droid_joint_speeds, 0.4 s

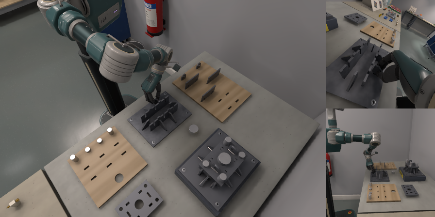R joints 89 15 -125 109 -101 101 28, 411 -103 898, 25 -14 -96, -26 -96 7, 0, tips 16 37 124, 24 53 125, 8 52 125, -10 42 56, -22 42 51. Torso joints 770. Base. Camera 730 -512 1641, -30 44 -84, 85 53 -2

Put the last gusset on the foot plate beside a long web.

[-0.01, 0.03, 0.00, -0.04, 0.00, -0.04, -0.10, 1.00, 0.000, 0.000, 0.000, 0.000, 0.000, 0.000, 0.000, 0.000, 0.000, 0.000, 0.000, 0.000, 0.000, 0.000, 0.000, 0.000, 0.000, 0.000, 0.000]
